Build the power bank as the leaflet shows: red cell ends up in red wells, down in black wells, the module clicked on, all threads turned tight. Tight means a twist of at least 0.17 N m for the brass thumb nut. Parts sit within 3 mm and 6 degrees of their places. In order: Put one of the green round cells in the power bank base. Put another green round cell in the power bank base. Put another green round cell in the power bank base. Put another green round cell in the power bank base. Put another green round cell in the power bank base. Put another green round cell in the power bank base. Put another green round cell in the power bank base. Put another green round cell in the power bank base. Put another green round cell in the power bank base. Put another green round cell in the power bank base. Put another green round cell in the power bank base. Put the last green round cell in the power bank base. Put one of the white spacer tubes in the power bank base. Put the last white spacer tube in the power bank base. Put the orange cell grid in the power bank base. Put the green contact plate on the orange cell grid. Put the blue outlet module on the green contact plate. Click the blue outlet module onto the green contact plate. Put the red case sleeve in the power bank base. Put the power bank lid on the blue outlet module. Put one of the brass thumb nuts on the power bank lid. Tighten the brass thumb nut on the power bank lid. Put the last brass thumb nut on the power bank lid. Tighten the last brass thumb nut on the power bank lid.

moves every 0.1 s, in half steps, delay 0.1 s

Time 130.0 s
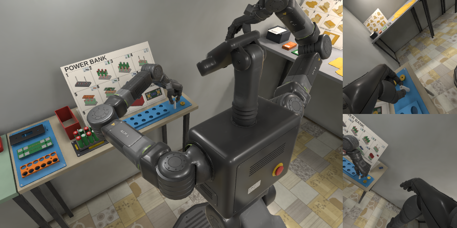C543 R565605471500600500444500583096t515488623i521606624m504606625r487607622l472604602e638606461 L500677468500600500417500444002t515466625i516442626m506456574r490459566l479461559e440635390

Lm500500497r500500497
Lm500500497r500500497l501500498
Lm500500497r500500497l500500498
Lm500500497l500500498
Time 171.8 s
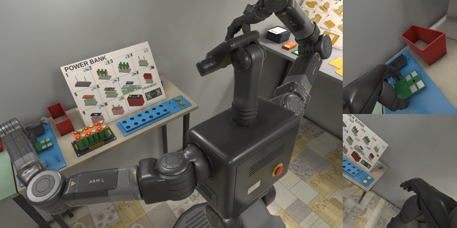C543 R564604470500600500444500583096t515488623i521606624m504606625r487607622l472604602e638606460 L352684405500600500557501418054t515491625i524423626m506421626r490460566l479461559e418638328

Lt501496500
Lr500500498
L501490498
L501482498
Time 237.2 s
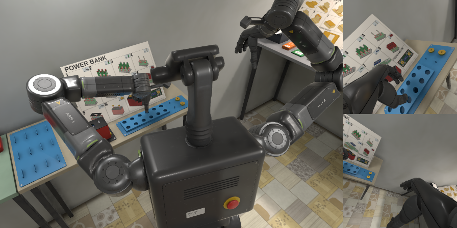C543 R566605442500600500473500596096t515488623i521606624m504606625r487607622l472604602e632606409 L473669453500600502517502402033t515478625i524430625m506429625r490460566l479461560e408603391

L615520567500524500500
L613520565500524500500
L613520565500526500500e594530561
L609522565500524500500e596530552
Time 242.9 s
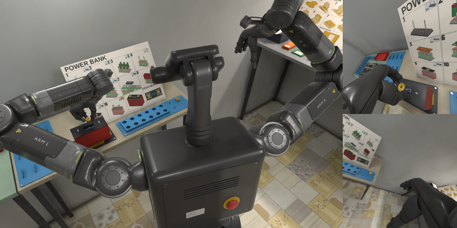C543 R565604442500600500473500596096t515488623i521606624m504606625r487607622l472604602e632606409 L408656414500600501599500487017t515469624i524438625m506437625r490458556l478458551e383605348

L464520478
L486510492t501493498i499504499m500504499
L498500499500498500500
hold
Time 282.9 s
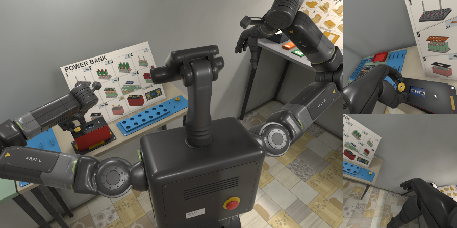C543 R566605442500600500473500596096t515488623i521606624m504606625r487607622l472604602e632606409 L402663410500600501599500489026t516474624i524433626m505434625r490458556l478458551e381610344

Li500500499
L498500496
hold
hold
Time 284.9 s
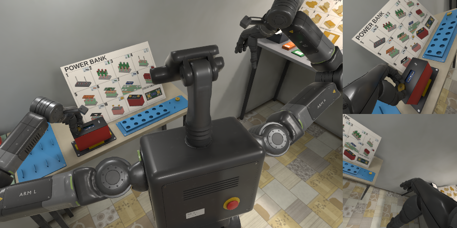C543 R565604442500600500473500596096t515488623i521606624m504606625r487607622l472604602e632606409 L402663410500600500499500400017t516470624i524439625m506438625r490460559l479460553e381631312

L500498500500552500500t498490498i499504499m500506498l500499499
L500498500500552500500t499484495i499507498m500508497r500498499l500499499
L500498500500552500500t500476491i498510496m500512495
L502498501500554500500t500481494i499508497m500510496l500499499
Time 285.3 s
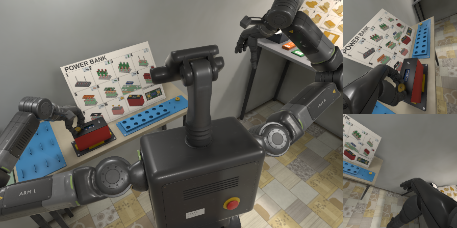C543 R565604442500600500473500596096t515488623i521606624m504606625r487607622l472604602e632606409 L402663410500600500464500407016t516470624i524439625m506438625r490458557l478459552e381630314

L500498503500554500500t499482494r499499499
L500498503500554500500t500479492i499509497m499511495
L502498501500552500500t500478492
L502498501500552500500i498508497e495474534
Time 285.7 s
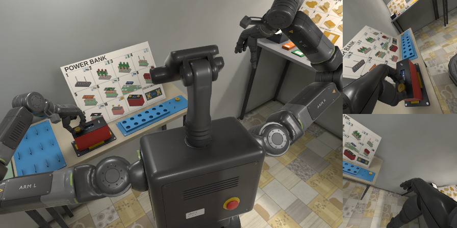C543 R565604442500600500473500596096t515488623i521606624m504606625r487607622l472604602e632606409 L402663410500600500433500425016t516470624i524440625m507438625r490457556l478458551e379627319

Re498502503 L502498501502552501500t500478492
Re498504503 L502498501502554501500e496468542
L502498501499554502500
L500498503499554502500
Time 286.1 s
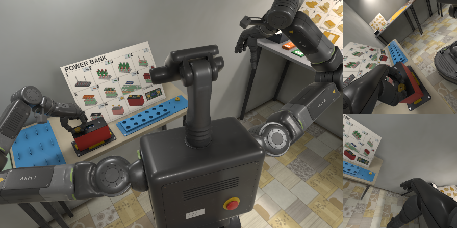C543 R565604442500600500473500596096t515488623i521606624m504606625r487607622l472604602e632606409 L402663410500600501411501454016t516469624i524439625m506438625r490457556l478458551e379622327

L503500502500554500500t499477492i499510497m499512495
L504498501500554500500
L503498502499552502500
L503498502499552502500t498478492i498509497m500511495
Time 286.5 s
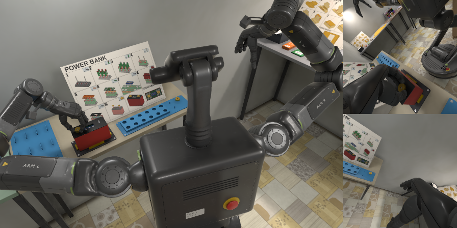C543 R565604442500600500473500596096t515488623i521606624m504606625r487607622l472604602e632606409 L402663410500600501401501488015t517470624i524440625m506439625r490457556l478458551e379618336

L503498502499554502500t497480493i498508497m500510496e507478550
L503498502500554500500t496485495i498505498m500507497
L503498502500554500500t496484495m500508497
L504498501499554502500i499506498
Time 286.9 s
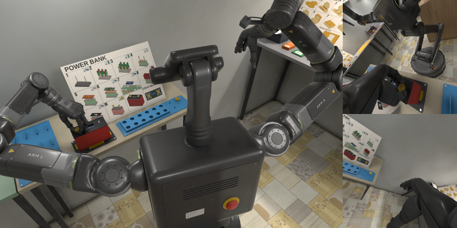C543 R565604442500600500473500596096t515488623i521606624m504606625r487607622l472604602e632606409 L402663410501600501403501524016t516470624i524439625m506439625r490457556l478458551e380614345

L503498502499554502500t497480493i499508497m500510496e512482544
L503498502499552502500t497479492i498509497
L503498502499536502500i498509497
L504498501t497478492m499511495
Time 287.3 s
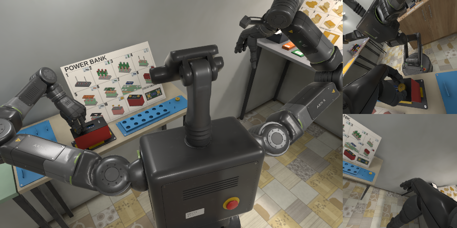C543 R565604442500600500473500596096t515488623i521606624m504606625r487607622l472604602e632606409 L402663410501600500417501555016t516470624i524439625m507438625r490457556l478458551e382612352

Lt497477492i498510497m499512495
hold
hold
L503498500500500500500t497478492m499511495
hold
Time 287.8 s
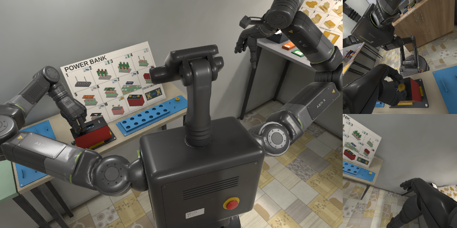C543 R565604442500600500473500596096t515488623i521606624m504606625r487607622l472604602e632606409 L402663410501600500419501558016t516470624i524439625m507438625r490457556l478458551e382612353

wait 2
Lt498485496i499506498m499508497
L506498502500500503500t499497499i500501499m500502499
Lt500501500i500499500m500499500
Lt500501500i500499500m500498500
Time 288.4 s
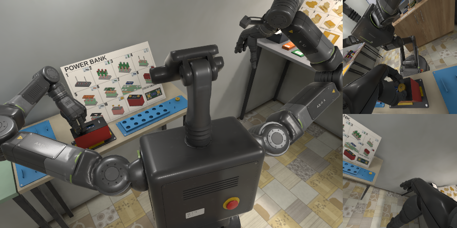C543 R565604442500600500473500596096t515488623i521606624m504606625r487607622l472604602e632606409 L402663410501600500419500558018t517471624i524438625m507438626r490457556l478458551e382612352

Lt499501500i500498500m500498500
Lt499502500i500498500m500497500
Lt498504500i499495500m500495500r500501502l500501501
Lt498504500i499495500r500502504l500500503
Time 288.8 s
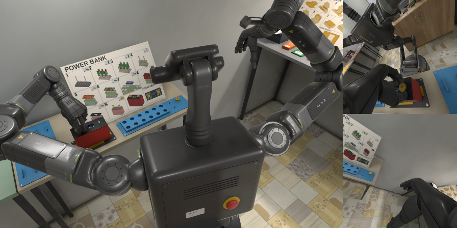C543 R565604442500600500473500596096t515488623i521606624m504606625r487607622l472604602e632606409 L403663411500600500419500558024t517474624i524435625m507434626r490457556l478458551e382612353

Lr500501503l500501504
Lt499501500i500499500r500501506l501503504
Ll501502505
Lr500501505
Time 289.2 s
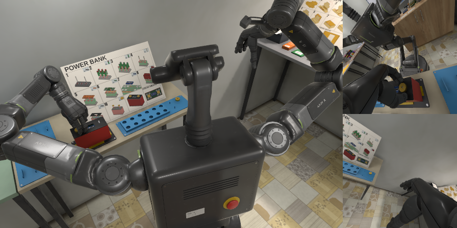C543 R565604442500600500473500596096t515488623i521606624m504606625r487607622l472604602e632606409 L403663410500600500419500558030t515476624i523432625m506432626r490459563l478461557e382612353

Lr500500502
Lr500500502l500500501
Lt500499500
hold
L500498497m500500499l501500501
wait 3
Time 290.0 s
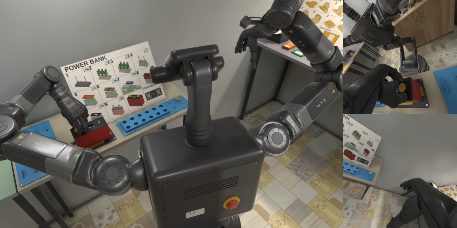C543 R565604442500600500473500596096t515488623i521606624m504606625r487607622l472604602e632606409 L402663410500600500419500558029t515475624i523432625m506432625r490460566l479461560e382612352

L500498500500454500500m500500501
L500498500500408500500
L498498496500382500500e483526400
L499498494500378500500
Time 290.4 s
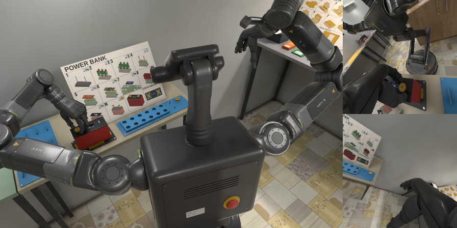C543 R565605442500600500473500596096t515488623i521606624m504606625r487607622l472604602e632606409 L402663410499600500401500514029t515475624i523432625m506432625r490460566l479461560e380615342

L500498497500378500500
L500498500503378500500t500499500
L500498500503380500500
L501498498501384498500
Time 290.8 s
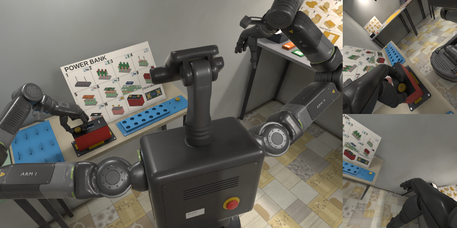C543 R565604442500600500473500596096t515488623i521606624m504606625r487607622l472604602e632606409 L402663410499600500424500435028t515475624i523432625m506432625r490460566l479461560e379625321

L501498498500390500500
L503498500500392500500
L502498501500392500500
L500498500501394498500
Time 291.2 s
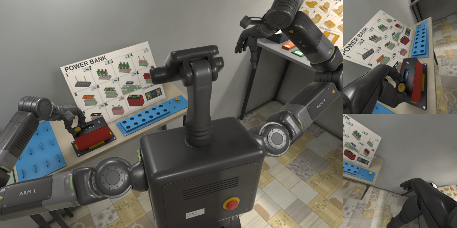C543 R565604442500600500473500596096t515488623i521606624m504606625r487607622l472604602e632606409 L402663410500600500488500401028t515474624i523432625m506432626r490460566l479461560e381632312

L500498500500394500500
L500498500500392500500
Re500502500 L500498503500390500500e489442572
L500498503500384500500
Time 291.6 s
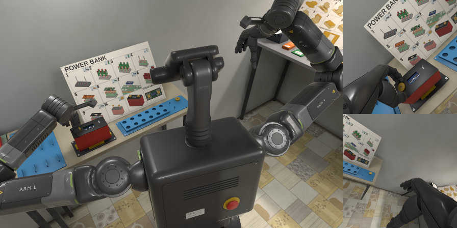C543 R565604442500600500473500596096t515488623i521606624m504606625r487607622l472604602e632606409 L402663410501600500557500418028t515474624i523432625m506432625r490460566l479461560e379626320

L498498499499380502500
L500500500499378502500e511418626
L500498500499388502500
L500498500499426502500
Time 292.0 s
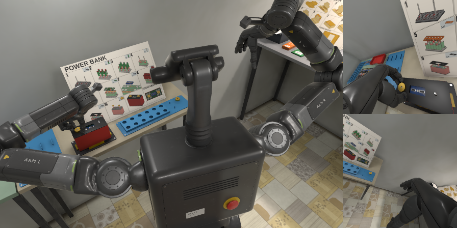C543 R565605442500600500473500596096t515488623i521606624m504606625r487607622l472604602e632606409 L402663410500600501599500484028t515474624i523432625m506432626r490460566l479461560e381611342

hold
hold
hold
Lm500501500
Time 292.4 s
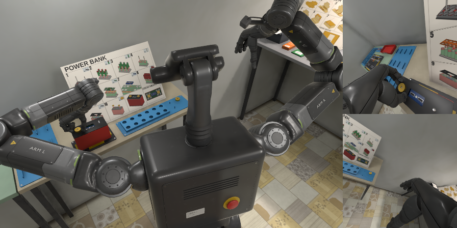C543 R565604442500600500473500596096t515488623i521606624m504606625r487607622l472604602e632606409 L402663410499600500600501497028t515474624i523432625m506432626r490460566l479461560e382609346

Lt500495500i500505500m500506500
hold
Lt500495500i500505500m500506500
Lt500499500i501500500m500501500
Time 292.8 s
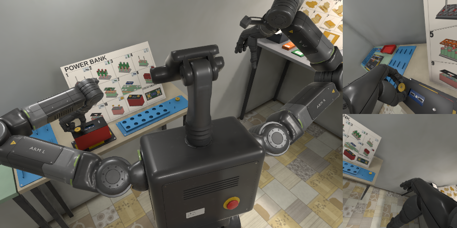C543 R565604442500600500473500596096t515488623i521606624m504606625r487607622l472604602e632606409 L402663410500600500600500497020t515471625i524436625m506437626r490460566l479461560e382609346

Lt501485495i499507497m499508496r500500498l500500498
Lt503473489i498513495m499513493r500500497l500500497
Lt503472488i498513495m499514493l501500497
Lt505468485i498516494m499516492r500500497l501499497
L501498498500512500500t506465483i497518493m499517491r500500497
L500498500500532500500t506464482i497519493m500518491l500500498
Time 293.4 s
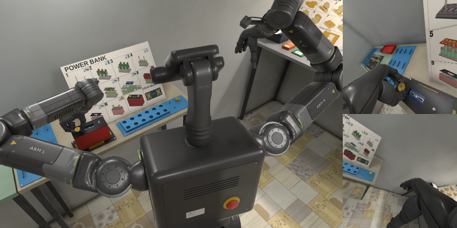C543 R565604442500600500473500596096t515488623i521606624m504606625r487607622l472604602e632606409 L402663410500600500600500496015t514468623i524437625m505439624r490460562l479460556e381610345

L498496499501548498500t506465483m501517492r500500497l500500498
L498496499501554498500t505467484i498519493m500516492l500500498
L500498500500554500500t503469486i497517494m498515493r500499497l500499498
L502498501500554500500t502473488i497514495m498512494l500499498
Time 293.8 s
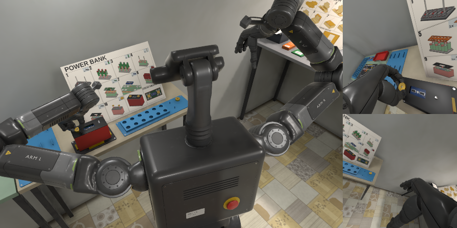C543 R565604442500600500473500596096t515488623i521606624m504606625r487607622l472604602e632606409 L402663410500600500594500465015t516468624i525437625m506439624r490460559l479460553e379615335

L500498500500556500500t502476491i497512496m500509496r500499498l500499498
L500498500500554500500t501479492i498512496r500499498
L500498500500554500500t501480493i498511497m501508497l500499499
L502498501500554500500t500481493m501507497r500499499
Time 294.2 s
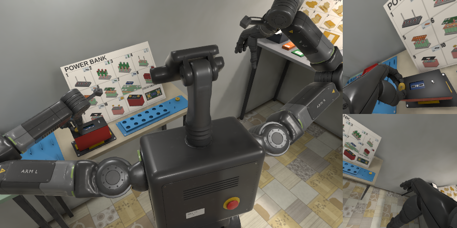C543 R565604442500600500473500596096t515488623i521606624m504606625r487607622l472604602e632606409 L402663410500600500575500434015t516468624i524437625m505440625r490458557l478459551e379622325

L502498501500556500500i498510497r500498499
L502498501500554500500
L502498501501554498500i498511496
L502498501501554498500t500478492i498512496m500509496
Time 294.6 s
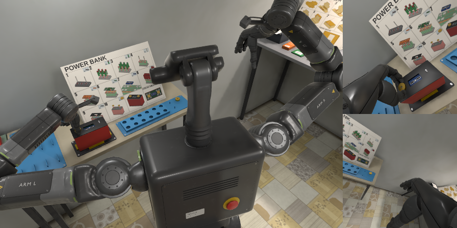C543 R565604442500600500473500596096t515488623i521606624m504606625r487607622l472604602e632606409 L402663410500600500545500411016t516469624i523437625m506439625r490457556l478458551e380628316

L502498501500556500500t501477491
L502498501500556500500t501475490i498513495m500510495
L503498500500554500500
L503498500502554501500
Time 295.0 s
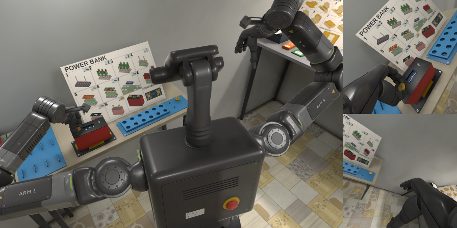C543 R565604442500600500473500596096t515488623i521606624m504606625r487607622l472604602e632606409 L402663410500600500510500400016t516469624i523437625m506439625r490457556l478458551e381631312

L504498501502556501500t501474489i499514495
L504496501500556500500t501472489m499511495
L503496500500556500500t501471488i498515495
L503498502500554500500t501472488
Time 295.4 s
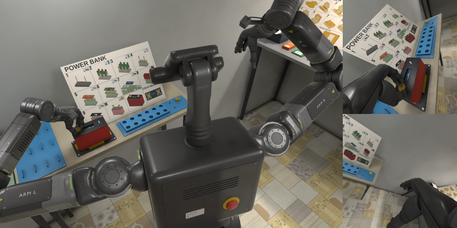C543 R565604442500600500473500596096t515488623i521606624m504606625r487607622l472604602e632606409 L402663410500600500472500404015t516468624i524437625m506440624r490457556l478458551e381631313

L504498501500546500500t500473489i497514495
L504496501499532502500t498475490m500509496
L504496501499524502500t497476490i498513495m501508496
L504498501499520502500t496476491m501507497
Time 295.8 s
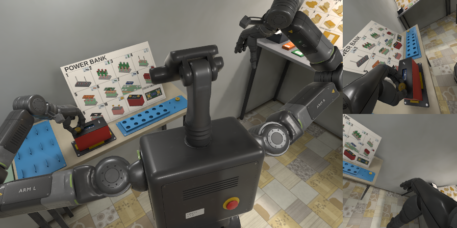C543 R565604442500600500473500596096t515488623i521606624m504606625r487607622l472604602e632606409 L402663410500600500447500415015t518468624i523437625m505441624r490457556l478458551e380629316

L503498500500518500500t495477491i499512496
L504496498500518500500m500506497
L506496499500520500500
L502498501500498500500
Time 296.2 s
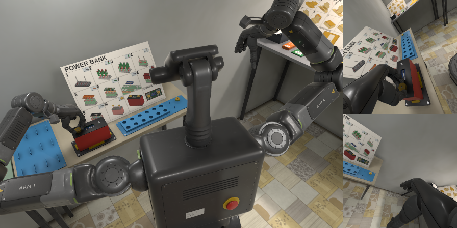C543 R565604442500600500473500596096t515488623i521606624m504606625r487607622l472604602e632606409 L402663410500600501437501422015t517468624i524437625m506440624r490457556l478458551e380628317

Lt495478491
L503498500
hold
hold
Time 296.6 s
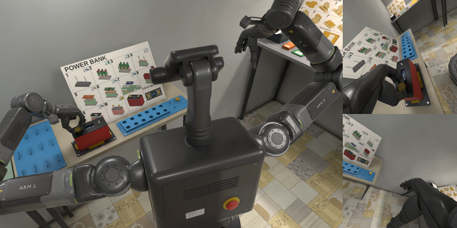C543 R565604442500600500473500596096t515488623i521606624m504606625r487607622l472604602e632606409 L402663410501600501439501421015t516468624i524437625m506440624r490457556l478458551e380629317

L502498501499514502500t497477491i497512496m500508497
L503498500499526502500
L503498500499534502500
L503498500500534500500
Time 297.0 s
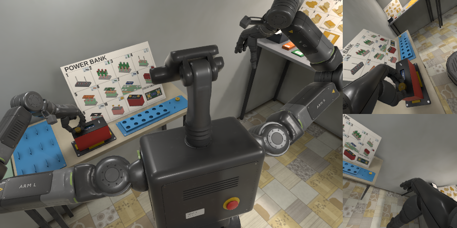C543 R565604442500600500473500596096t515488623i521606624m504606625r487607622l472604602e632606409 L402663410501600501431501428015t516468624i523437625m505440625r490457556l478458551e379627319

L503498500500524500500
hold
L503498500
hold
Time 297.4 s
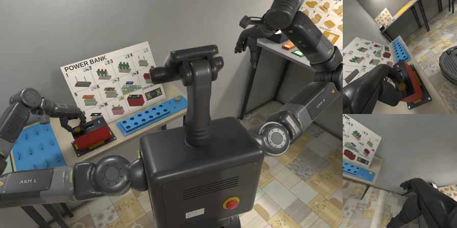C543 R565604442500600500473500596096t515488623i521606624m504606625r487607622l472604602e632606409 L402663410501600501422502437015t516468624i523437625m505440625r490457556l478458551e379626321

hold
Lt498489497i499507498m501503499
L503498500499502502500t501500500i500501500m500501500
Lt500501500i500499500m500499500
L503498500499500502500t499501500i500498500m500498500
Lt498501500i500498500m500497500
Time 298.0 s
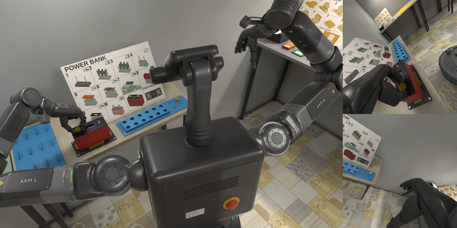C543 R565604442500600500473500596096t515488623i521606624m504606625r487607622l472604602e632606409 L402663410500600501422501438018t517471624i524435625m505440625r490457556l478458551e379626321

Lt499502500i500497500m500497500
Lt499503499m500496500
Li500499500
Lt499501500m500496500r500501502l500501501
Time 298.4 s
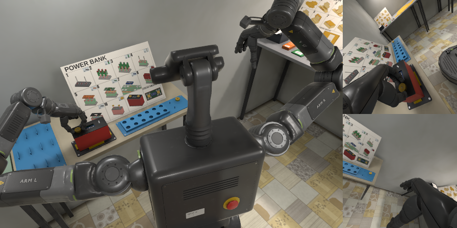C543 R565604442500600500473500596096t515488623i521606624m504606625r487607622l472604602e632606409 L402663410500600501422501437024t516473624i524433625m505436625r490457556l478458551e379626321

Lr500504504l501503503
Li500499500m501498500r500501505l500501504
Lr500501503l500501503
Lm501499500r499499505l500499504
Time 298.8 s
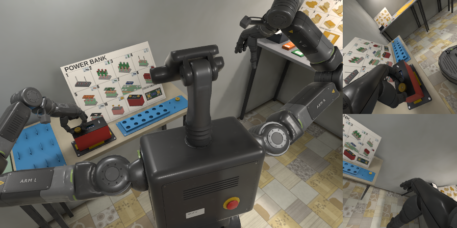C543 R565604442500600500473500596096t515488623i521606624m504606625r487607622l472604602e632606409 L402663410500600501422501437027t515474624i524432625m506432625r490459560l478460554e379626321

L501498498t500496500i500505500m500504500r500501506l501501505
L504500498i500505500
Li500505500m500504500
Lt500501500i500505500m500504500
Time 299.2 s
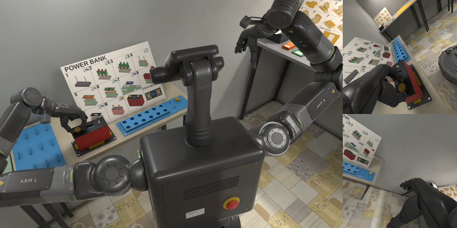C543 R565604442500600500473500596096t515488623i521606624m504606625r487607622l472604602e632606409 L402663410500600501422501437021t515472624i524436625m506436625r490460566l479461559e379626321

Li500504500m500504500
Lt501491498i499504499m500504499r500500499
L501498498500510500500t503471489i498511495m499511494r500500497l500499498
L501498498500524500500t506456478i497519491m499518490l501500497
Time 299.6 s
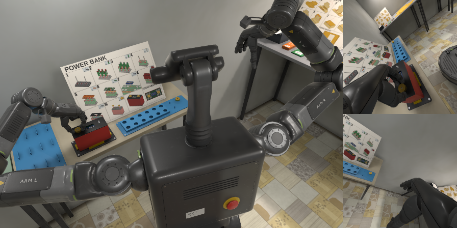C543 R565604442500600500473500596096t515488623i521606624m504606625r487607622l472604602e632606409 L402663410500600501422501438018t515472624i523439625m506438625r490460566l479461559e379626322

L500498500500528500500t507454474i497522490m499521488r500500497l501500497
L502498501500518500500t506455475i496523490m499522489r500500497l501500498
Lt504456475i494522490m499522488r500500497l500500498
Lt503459477i491517492m501520489r500500497l500500498
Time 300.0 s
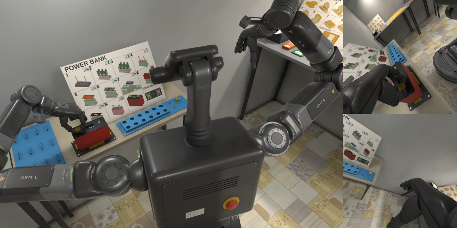C543 R565604442500600500473500596096t515488623i521606624m504606625r487607622l472604602e632606409 L402664410500600501414501449010t518467623i530444624m505439624r490460562l479461556e379625324

Lt502465482i491514494m500517491r500500497l500500498
Lt503471487i495509496m499515493l500499498
L502498504500502500500t502479492i496505498m501511495r500499497l500499498
L502498504500516500500t503481493i498505498l500499498
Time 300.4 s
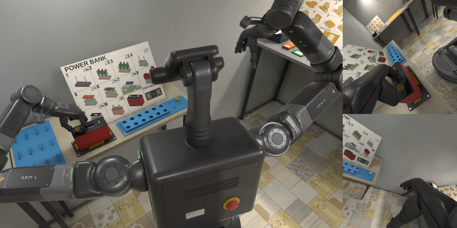C543 R565604441500600500473500596096t515488623i521606624m504606625r487607622l472604602e632606409 L402663409500600501413500450013t516467623i524442624m506437625r491460559l479460553e379625325

L502498504502528501500t502479493i498507498m500512495r499499498l500499498
L501498506502524501500t502476491i498509497m500513494r499499498
Lt502470487i497513495m500516493l500499499
L502498504t501469486r500498499
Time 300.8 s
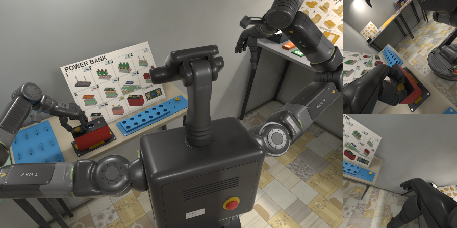C543 R565604442500600500473500596096t515488623i521606624m504606625r487607622l472604602e632606409 L402663410500600501407500463013t519468624i525441625m506438625r490459556l478459551e379624328

Lt500468486i496514495m499517493
Lm499517492
L502498504500508500500
L502498504500524500500t499471488i497512496m500516493
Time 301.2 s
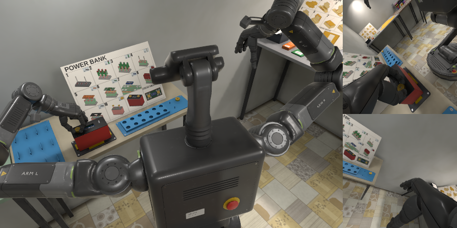C543 R565604441500600500473500596096t515488623i521606624m504606625r487607622l472604602e632606409 L402663409500600501406500465012t519467624i524442625m506438625r490457556l478458551e379624328

L501498506500528500500t498476490i498509496m500514494
Lt496482494i499507498m500510496
Lt494483494i499506498
Lt493482494
